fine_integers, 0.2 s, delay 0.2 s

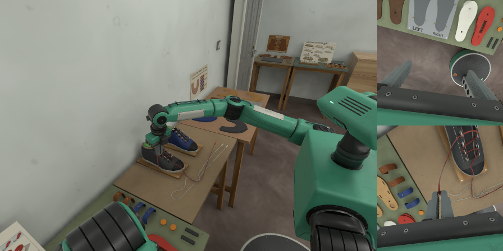R 733 28 225, 11 -1 -99, -34 -94 -2, 5. L 455 533 367, 0 0 -100, 0 -100 0, 110. Base. Camera 314 599 817, 35 -76 -54, -91 -41 -2
73259,2807,22459,-30848,5380,-1767,550,45547,53309,36739,31400,7,-36,11000,0,0,0

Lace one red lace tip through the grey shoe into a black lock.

80812,-2215,21420,-30730,3005,-6819,28,45573,53318,36724,31406,8,-25,11000,-3,-15,0
